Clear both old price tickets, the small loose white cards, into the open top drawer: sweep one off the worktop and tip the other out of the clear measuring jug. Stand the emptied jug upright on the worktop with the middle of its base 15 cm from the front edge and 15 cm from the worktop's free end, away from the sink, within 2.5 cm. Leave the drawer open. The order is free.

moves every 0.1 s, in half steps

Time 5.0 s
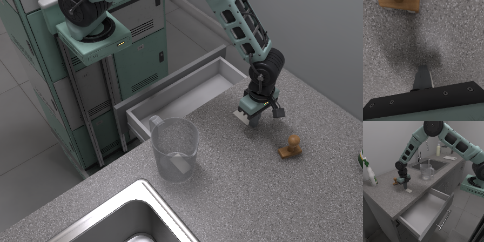C552 R550717424500600500423500437000e497596450

R444502570
R434502580
R431502585
R429502584
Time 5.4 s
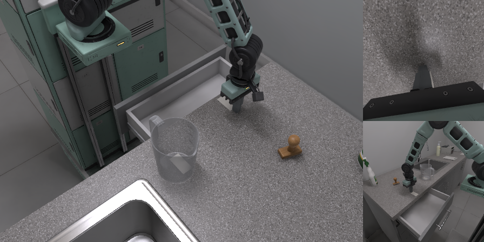C552 R539717437500600500423500437000e494589456

R429502584
R434502578
R444500570
R455488553
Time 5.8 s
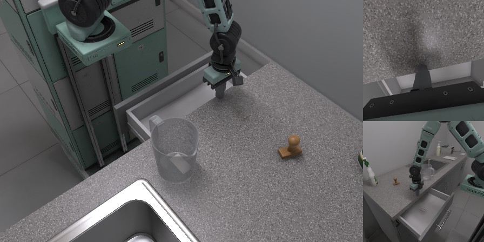C552 R527717451500600500423500437000e490583464

R470476538
R486478517
hold
hold
hold
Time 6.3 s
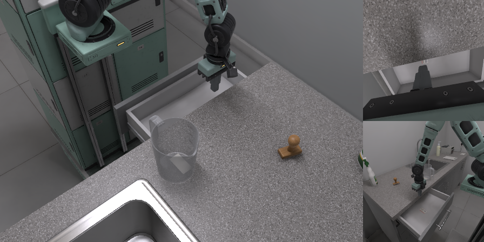C552 R524714455500600500423500437000e487579467

hold
R491476491497500496540
R481450481494498494540
R467428464489498492540
R457424454487500491540
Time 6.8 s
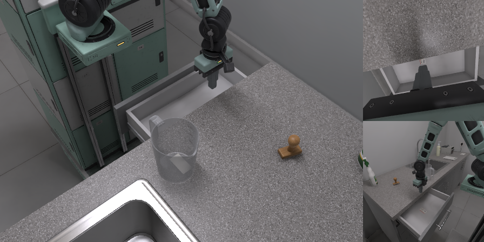C552 R520704450504600495423500436021e476570470

R448424442488500489540
R441430436490500490533
R435436431489500492500
R432442429487500491500
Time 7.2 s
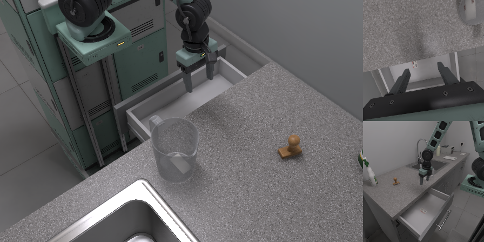C552 R510692438510599489423500436070e462564470

R432450429487500491500
R429456425487500491500
R428464424487500491500
R427468421487500491500
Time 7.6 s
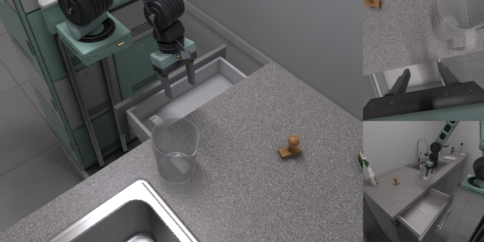C552 R496683423517597480423500436070e447559471

R430476428489500492500
R436482433489500492500
R445492442489500492500
R453498452491500495500
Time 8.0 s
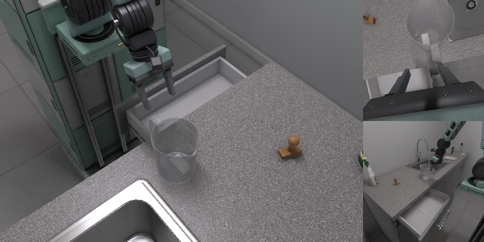C552 R483680410523593473423500436070e440558470

R465500465495500497500
R475502475
R486502488
hold
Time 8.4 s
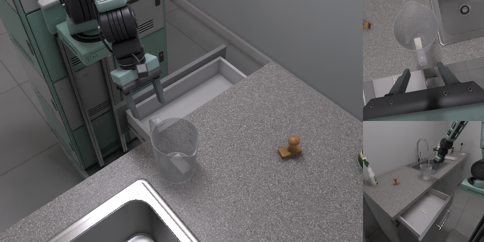C552 R478680404524593471423500436070e438559467

hold
hold
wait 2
R502500501
hold
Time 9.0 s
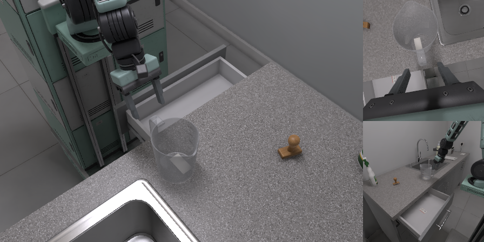C552 R478680404524593471423500436070e438559467

hold
R501498503
hold
R502502501500500500496
R503518495
R506538489502500501481
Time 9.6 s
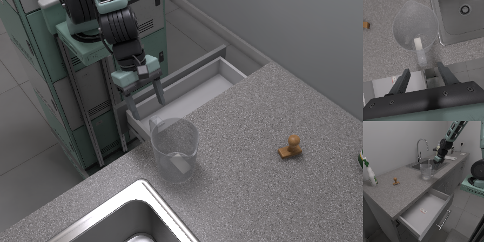C552 R478681404524593471423500436070e439559465

R510552485
R513554484500500500472
R511548488
R509536491
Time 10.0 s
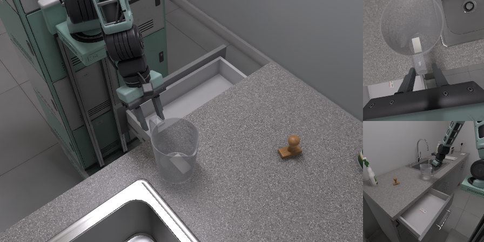C552 R480692400524593472423500436042e442563452

R506518497
R503506499
hold
R499498502500500500460
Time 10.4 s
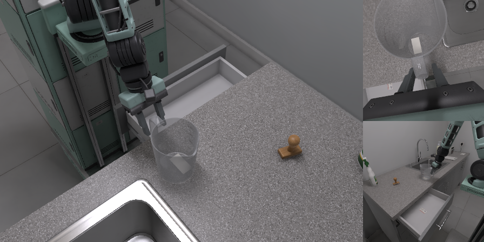C552 R481695400524593471423500436042e443565449

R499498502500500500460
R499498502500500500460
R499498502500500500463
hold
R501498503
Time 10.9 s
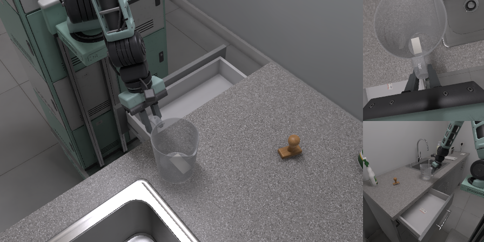C552 R481694400524593471423500436022e443565449

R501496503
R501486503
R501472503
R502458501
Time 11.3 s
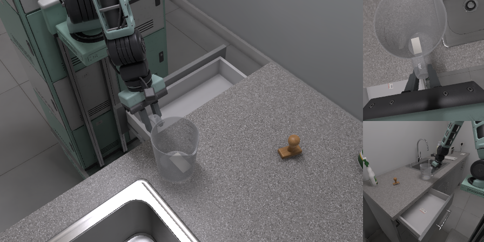C552 R481692400524593472423500436022e443564451

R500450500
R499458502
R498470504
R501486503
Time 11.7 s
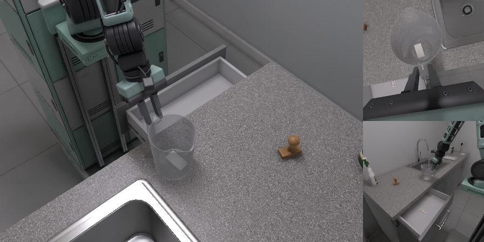C552 R481685400524593471423500436023e442561460

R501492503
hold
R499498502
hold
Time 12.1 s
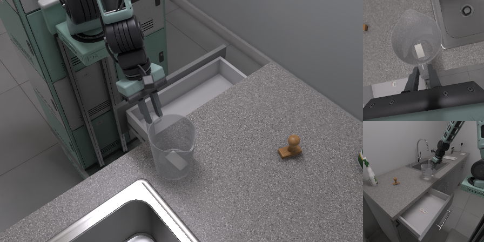C552 R481684400524593472423500436023e442561460

hold
hold
R499498502500500500539
hold
hold
